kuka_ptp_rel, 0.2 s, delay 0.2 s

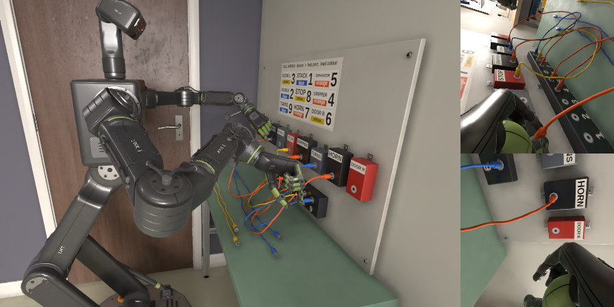R joints 42 62 -47 128 13 -97 26, 468 -375 205, 14 -69 -71, 99 10 9, 11, tips 15 28 125, 15 65 125, 7 43 74, -10 40 66, -22 39 60. L joints 86 49 -86 83 108 -45 -77, 620 196 224, 57 0 -82, 0 100 0, 1, tips 15 -35 124, 16 -59 125, 7 -44 69, -10 -40 61, -21 -39 56. Torso joints 447. Base. Camera 176 -890 497, 23 93 -29, 97 -24 2

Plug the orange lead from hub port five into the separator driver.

R: GRIP(11.0)
L: PTP_REL {A1 0.22, A2 -0.24, A3 0.18, A4 -0.42, A5 0.14, A6 -0.39, A7 -0.08}
L: GRIP(0.0)
L: SET_thumb({thumb_x 1.1, thumb_y -10.1, thumb_z -5.0})
L: SET_index({index_x 1.6, index_y 10.1, index_z -5.8})
L: SET_middle({middle_x 0.0, middle_y 0.1, middle_z -0.9})
L: SET_ring({ring_x 0.1, ring_y -1.0, ring_z -1.7})
L: SET_little({little_x -0.6, little_y 0.2, little_z -1.6})
